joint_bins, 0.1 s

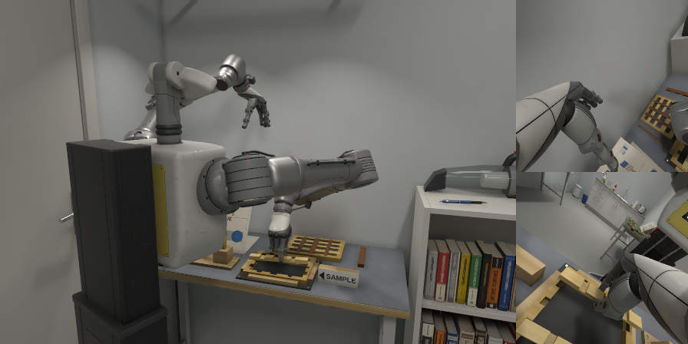R joints 84 32 -99 89 -62 90 44, 437 -74 72, -3 -3 -100, -92 -38 4, 7, tips 16 35 134, 17 67 135, 7 49 68, -11 47 60. L joints 99 65 -53 122 86 -100 78, 571 154 501, 0 0 -100, -100 0 0, 104, tips 9 10 133, 25 -112 135, 6 -113 135, -11 -113 131. Torso joints 693. Base. Camera -499 -770 602, 74 64 -20, 65 -76 -1

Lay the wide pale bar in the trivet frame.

127 127 127 127 127 127 127 0 128 128 128 128 128 128 128 128 128 128 128 128 128 128 128 128 128 128 128 255 128 128 128 128 128 128 128 128 128 128 128 128 128 128 128 128
